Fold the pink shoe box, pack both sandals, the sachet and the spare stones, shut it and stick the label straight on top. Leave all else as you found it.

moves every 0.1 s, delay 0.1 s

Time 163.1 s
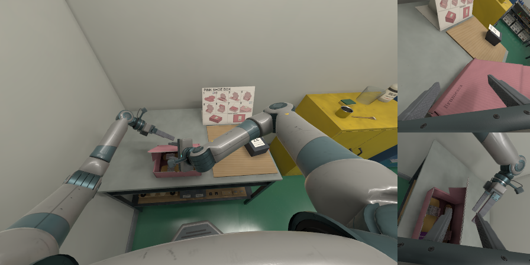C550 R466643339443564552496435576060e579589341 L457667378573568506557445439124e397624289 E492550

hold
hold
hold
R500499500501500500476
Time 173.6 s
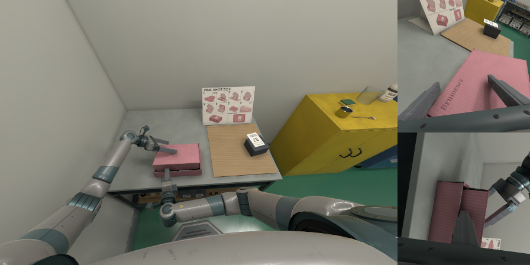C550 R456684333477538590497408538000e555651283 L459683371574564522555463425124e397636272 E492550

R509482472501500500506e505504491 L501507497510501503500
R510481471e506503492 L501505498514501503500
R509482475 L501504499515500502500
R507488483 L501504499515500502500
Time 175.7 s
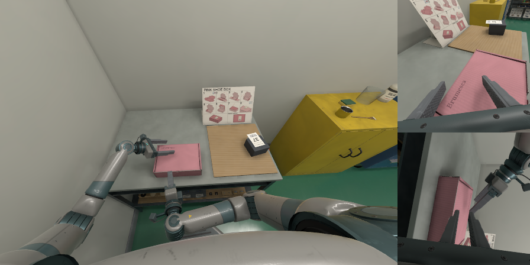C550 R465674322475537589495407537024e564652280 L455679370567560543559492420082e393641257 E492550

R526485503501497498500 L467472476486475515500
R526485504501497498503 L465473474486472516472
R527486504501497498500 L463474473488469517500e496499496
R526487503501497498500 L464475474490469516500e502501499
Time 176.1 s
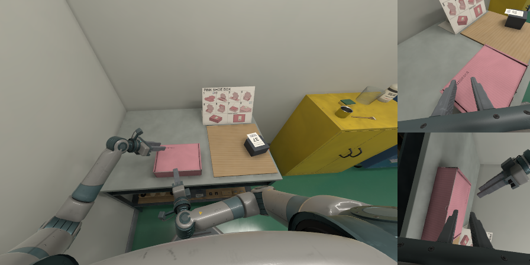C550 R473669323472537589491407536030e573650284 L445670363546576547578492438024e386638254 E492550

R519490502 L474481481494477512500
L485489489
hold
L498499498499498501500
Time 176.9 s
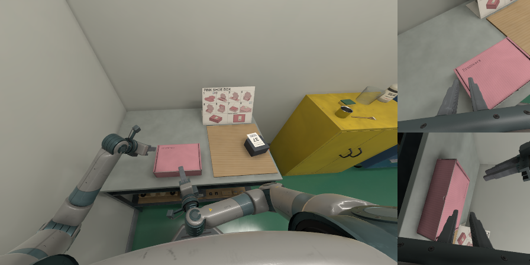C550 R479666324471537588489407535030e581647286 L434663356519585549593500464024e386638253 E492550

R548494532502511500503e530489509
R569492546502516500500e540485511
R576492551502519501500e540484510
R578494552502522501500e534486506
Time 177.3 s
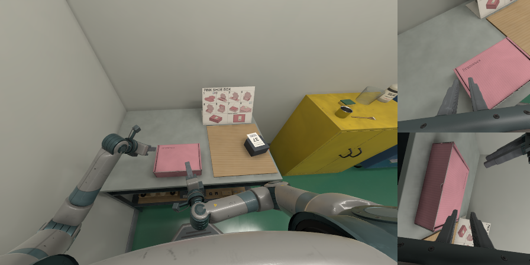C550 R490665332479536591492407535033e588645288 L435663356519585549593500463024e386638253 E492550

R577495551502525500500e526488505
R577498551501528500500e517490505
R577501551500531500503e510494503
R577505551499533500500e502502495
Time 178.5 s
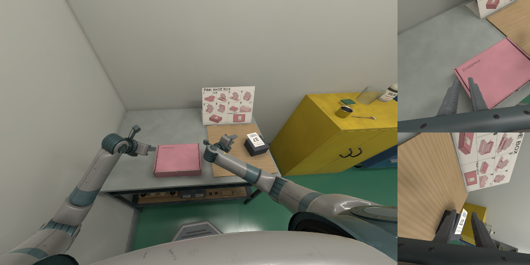C550 R563673382565542563531409529039e588643292 L434663356519585549593500464024e386638253 E492550

R559525538496534506500 L501499499
R547521530497528505500
R530513518499518503500
R514506508
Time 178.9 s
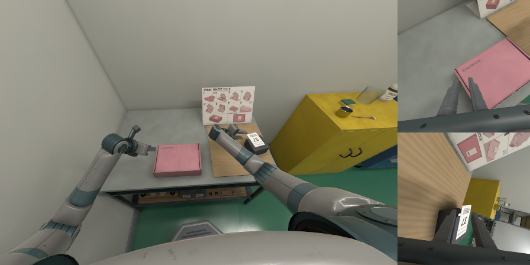C550 R583681396582549531545413517040e576637305 L434663356519585549593500464024e386638253 E492550

hold
R500500500500500501500
hold
hold
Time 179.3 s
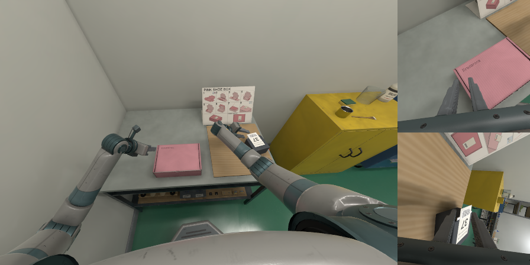C550 R587682398583550525548413514040e573635308 L435663356519585549593500464024e386638253 E492550

R507504502
R517509505
R525513508
R528515509
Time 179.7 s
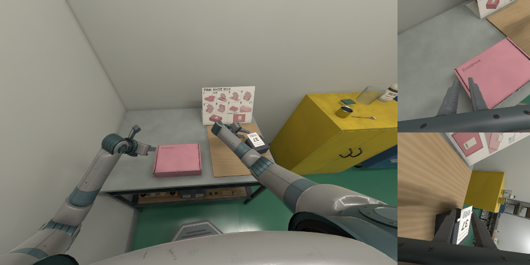C550 R588684399583550525548413514040e574635309 L435663356519585549593500463024e386638252 E492550

R522512507
R513507503500500500460
hold
hold
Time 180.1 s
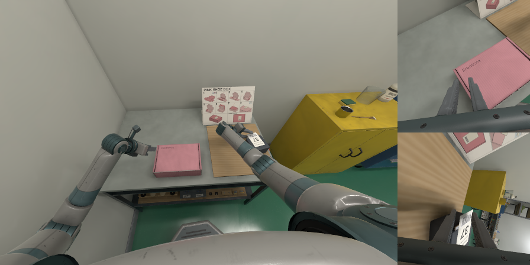C550 R595688401583550524548413514032e575634310 L434663356519585549593500463024e386638252 E492550

hold
R499503498
R499498498
R499492498500500502500
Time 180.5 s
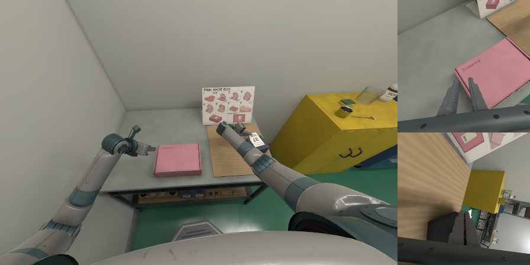C550 R596687402584549525547413514001e575633311 L435663356519585549593500464024e386638253 E492550

R498482499500497502500e514499498
R496472499500493501500e522499494
R488467500500485501500
R480467500500478501500
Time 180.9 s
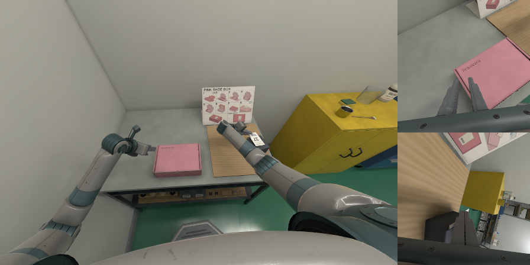C550 R595683402582550527548414516000e579634309 L435663356519585549593500463024e386638252 E492550

R466471501500468501500
R453477501500459500500
R443481501501453499500
R437484499501451499500
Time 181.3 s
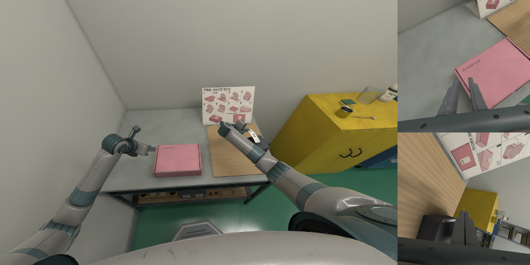C550 R587674402570551550542414530000e592636301 L435663356519585549593500463024e386638252 E492550

R434486496502450499500e553488478
R433488492503449499500e554482482
R432490487503449499500e554477485
R430492482503449500500e550473488
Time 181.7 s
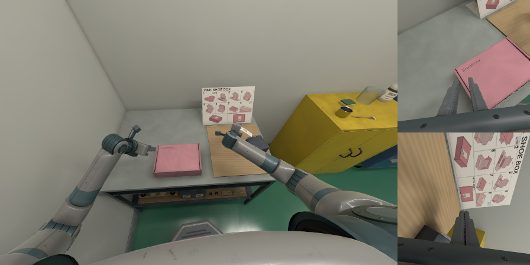C550 R566669402534549580520413545000e608633294 L434663356519585549593500463024e386638253 E492550

R428493476504449501500e545471492
R427495470504449501500
R425497464504448502500
R424499459504448502500
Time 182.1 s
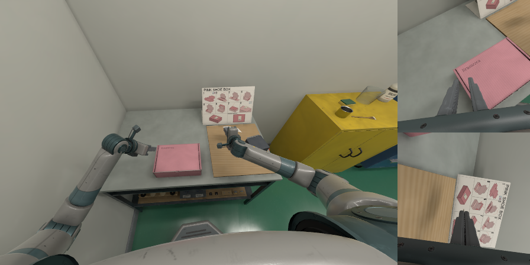C550 R544667396487546588494411545000e623625290 L434663356519585549593500463024e386638253 E492550

R422501453504448504500
R422503448505449505500
R421504444504450505500
R422506441504451506500
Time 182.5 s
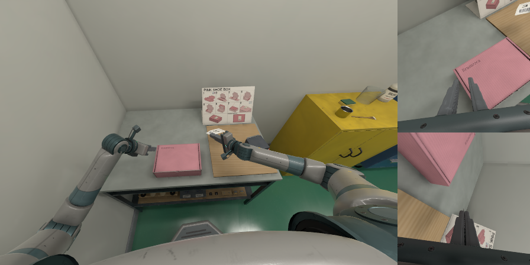C550 R519667382441541569474409532000e629617294 L434663356519585549593500464024e386638253 E492550

R422507439503452506500
R424508437502452506500
R426508438502454506500
R432508442502458507500
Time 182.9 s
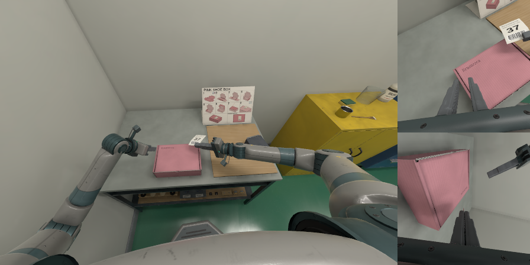C550 R493669363411534531469406512000e622611307 L434663356519585549593500464024e386638253 E492550

R450506456501469505500
R472503474500481503500
hold
R498500496
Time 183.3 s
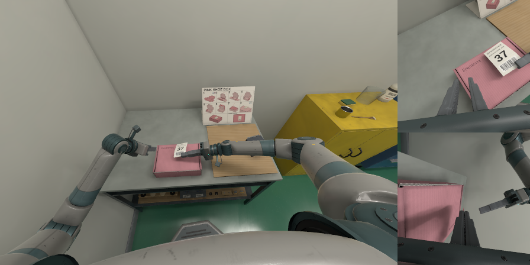C550 R476672348404527495473404499000e607610320 L435663356519585549593500464024e386638252 E492550

hold
hold
hold
hold
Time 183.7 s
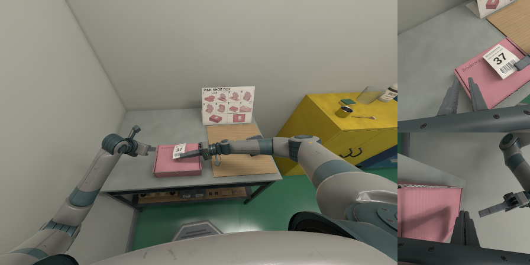C550 R475672347404527494473404499000e606610320 L434663356519585549593500464024e386638253 E492550

R499500500
hold
hold
hold
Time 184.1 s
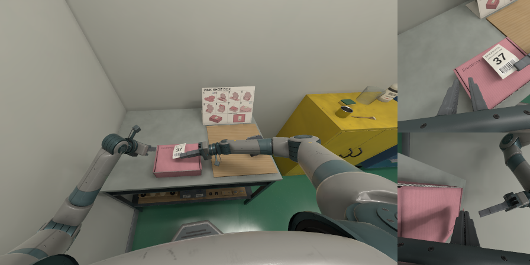C550 R475672348404527494473404499000e606610320 L434663356519585549593500463024e386638253 E492550

R501502497500500502500 L514504504500497500500
R501504495500500504500 L528510508500494500500
R501507494500500505500 L541515512500491500500
R502507495500501506500 L545516514500489500500
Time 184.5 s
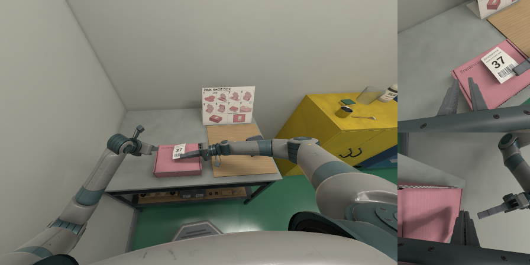C550 R475673347403525493475403499000e606612319 L439665358518585550594500467024e389640254 E492550

R502508494500500506500 L546517514500489501500
R501508494500500506500 L545517514500489500500
R500508494500500506500 L544517513500489500500
R500508493500500505500 L544517513500489500500
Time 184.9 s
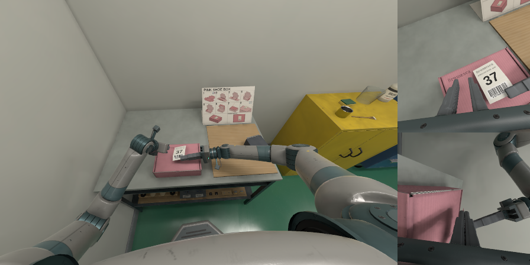C550 R475676345402519493481402499000e604618315 L453671362511585551598500478024e404645259 E492550

R500508494500500505500 L545516513501489500500
R501507494500500505500 L543515513501490500500
L531511509501493500500
R500503497 L517505505
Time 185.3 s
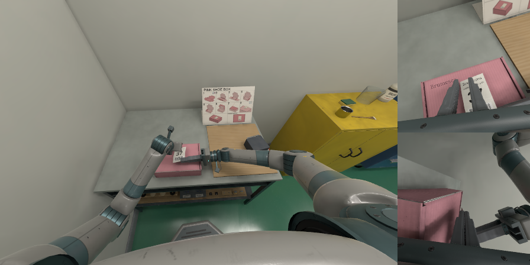C550 R475679344401513493487401499000e603623311 L467677367505585552600500490024e420649264 E492550

hold
hold
hold
hold
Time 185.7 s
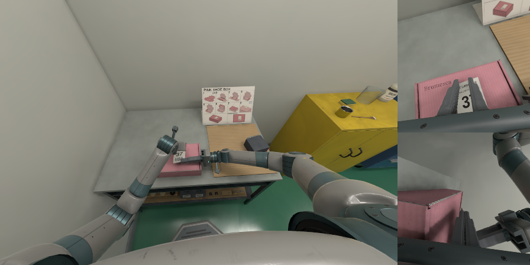C550 R475679343401512493488401499000e602624310 L470678368504585553600500492024e425649265 E492550

hold
L499500499
L498500500
hold
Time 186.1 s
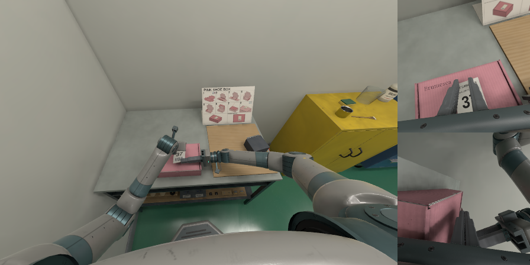C550 R475679343401512493488401499000e602624310 L470678368504585553600500492024e425649265 E492550

hold
L499499499
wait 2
R498501498 L499504499
R496504497 L499509499
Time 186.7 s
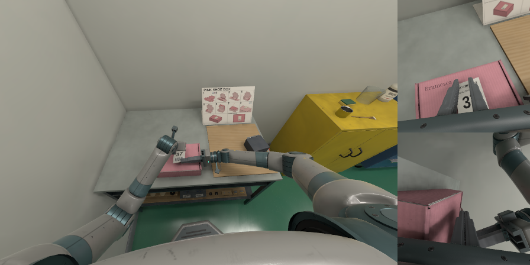C550 R475679343401512493488401499000e602624310 L470678368504585553600500492024e425649265 E492550

R495505497 L499517499
R495505497 L500521499
R496504498 L500520498
L500516498
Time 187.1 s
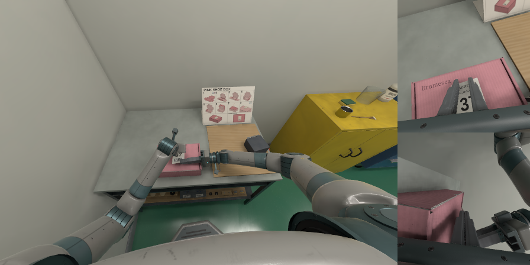C550 R474681343401512493488401499000e601625309 L470683368504585553600500492024e425650263 E492550

R499500499
R499499498500500501515 L500504499
L499504499
hold
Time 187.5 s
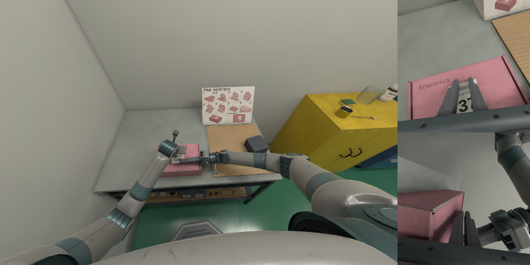C550 R473682343401512494488401499015e600626309 L470686369504585553600500492024e425651262 E492550

R500499500500500500500
R500499497
R501500484500500499500
R503500469500501497500
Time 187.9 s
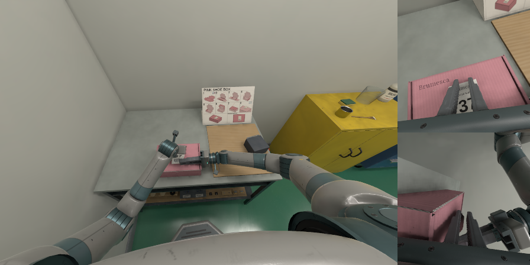C550 R473681343401512494488401499015e600626309 L470685369504585553600500492024e425651262 E492550

R505502458500505489500
R508504457499510481500
R509510464499513477500
R509517475499513478500
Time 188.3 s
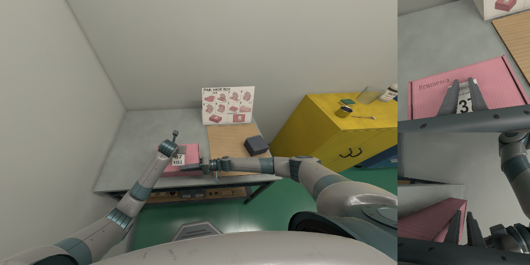C550 R475683330404527502473404501014e610623306 L470685369504584553600500492024e425651262 E492550

R507527490500510484500
R506537501
R506535503
hold
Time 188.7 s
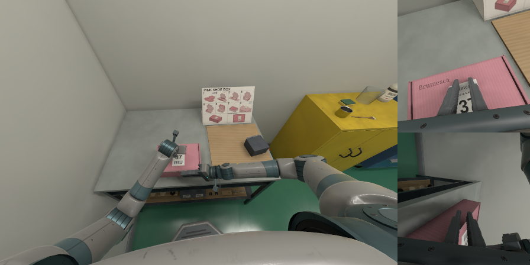C550 R477692328409540510460408504015e611623305 L470685369504584553600500492024e425651263 E492550

R499505502
hold
R499500500
hold
hold
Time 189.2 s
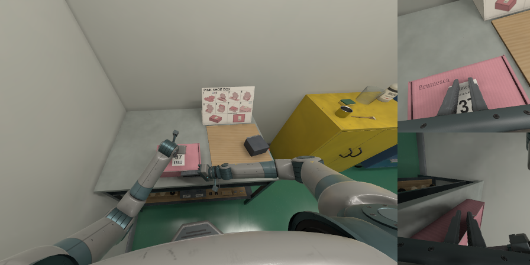C550 R477693329409540510460408504015e610624305 L470685369504585553600500492024e425651262 E492550

hold
hold
R499499501
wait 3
L500503492
L500503484
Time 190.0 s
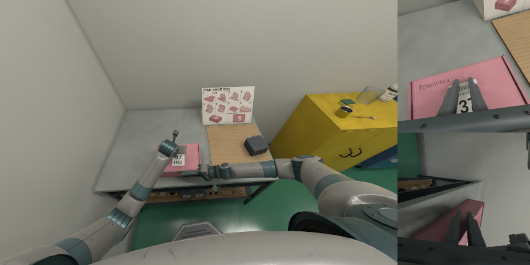C550 R477693329409540510460409504015e610623306 L470685369504584553600500492024e425651263 E492550

L501503476
L501503472
L501503470
L501503471
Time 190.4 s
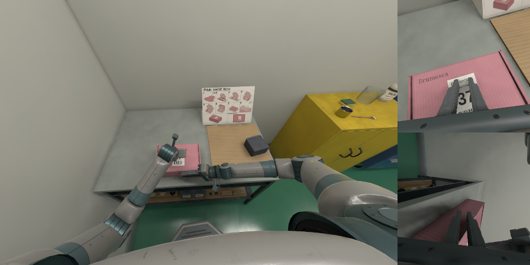C550 R477693328409540509460409504015e610623306 L470685363504584555600500492024e424652257 E492550

L501503471
L501503472
L502503472
L502504471
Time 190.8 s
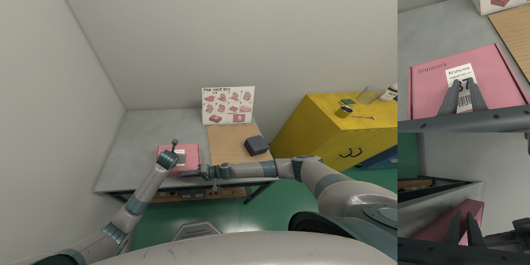C550 R477693328409540509460408504015e610623306 L470686355504584555600500492024e423654251 E492550

L502503472
L501503473
L501503479
Le497501494
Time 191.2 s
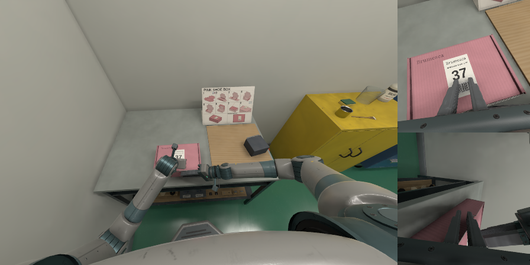C550 R477693329409540509460408504015e610623306 L471686347504584554600500492024e422655244 E492550

hold
hold
hold
R506494493500501500500 L497492496
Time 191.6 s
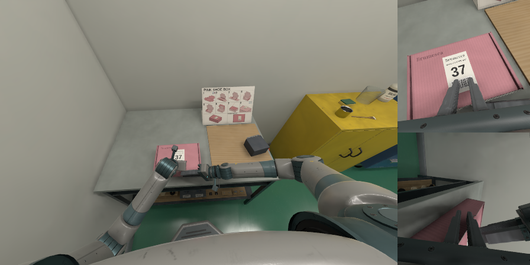C550 R477693329409540510460408504015e610623306 L471686346504584554600500492024e422655244 E492550

R514489486500503499515 L492482496499499500513
R527481482500506498500 L480470495
R538474482500510498524 L468464494500500500516
R549468486499514498500 L453462492
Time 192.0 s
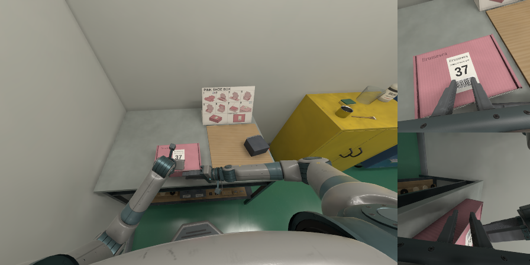C550 R482689325410542513459409506044e615622303 L468680344504585553600500493051e421655244 E492550

R557465489499517498520 L443461491500500500517
R561462492500519499500 L436460490
R560463493500519499500 L438462490
R544472495501514500500 L454473492
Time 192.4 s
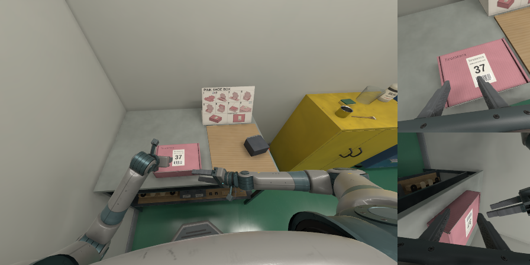C550 R500678322415544529458410515070e632617289 L450668342504585553600500493070e408651244 E492550

hold
L490495498
hold
L499499500
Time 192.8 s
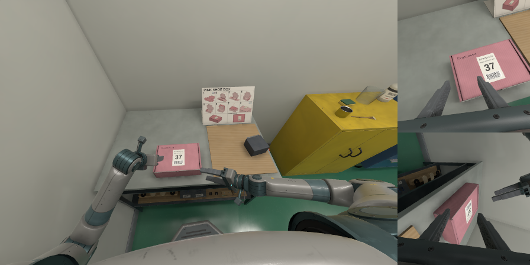C550 R509673322418544537460410518070e641613278 L442663341504585553600500493070e400648243 E492550

hold
hold
hold
R500499497
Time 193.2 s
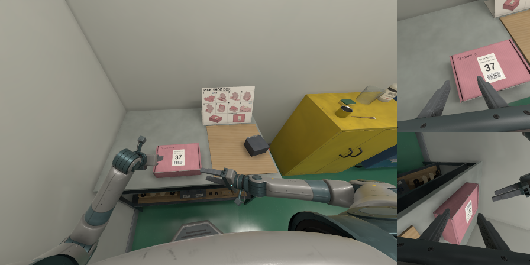C550 R509673322418544537460410518070e641614277 L441663341504585553600500493070e399648243 E492550

hold
hold
L500499498
hold
hold
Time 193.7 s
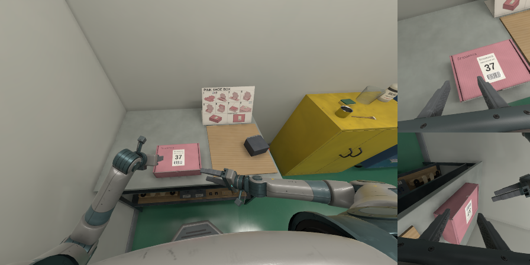C550 R509673321418544537460410518070e641614277 L442663341504585553600500493070e400648243 E492550

hold
hold
hold
hold
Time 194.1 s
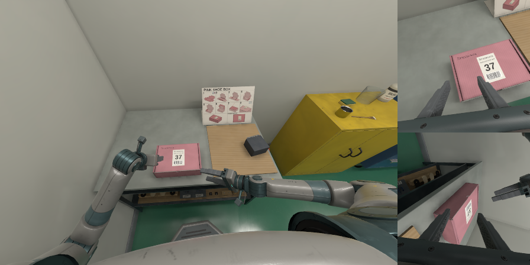C550 R509673321418544537460410518070e641614277 L442663341504585553600500493070e400648243 E492550

hold
hold
hold
hold
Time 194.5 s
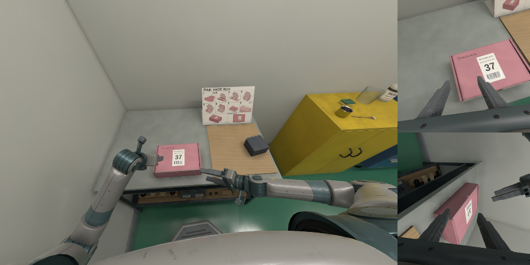C550 R509673321418544537460410518070e641614277 L442663341504585553600500493070e400648243 E492550

done
